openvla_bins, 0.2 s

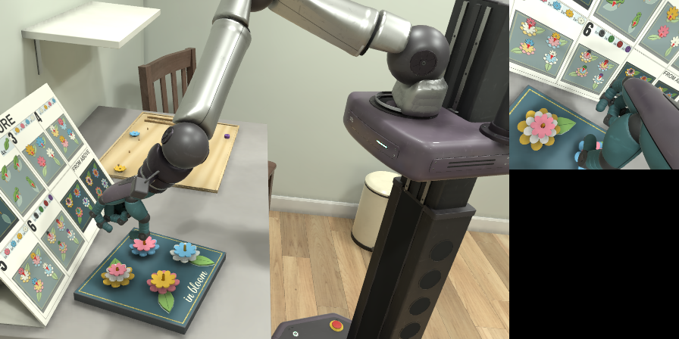R -250 125 834, -12 89 44, -95 -22 20, 21, tips 17 22 106, 17 72 108, 6 44 74, -10 40 66, -21 39 59. Base. Camera 1429, 11 -87 -48

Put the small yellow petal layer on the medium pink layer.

125 107 160 129 129 127 58 128 128 128 128 128 128 128 128 128 128 128 128 128 128 128 128 128 128
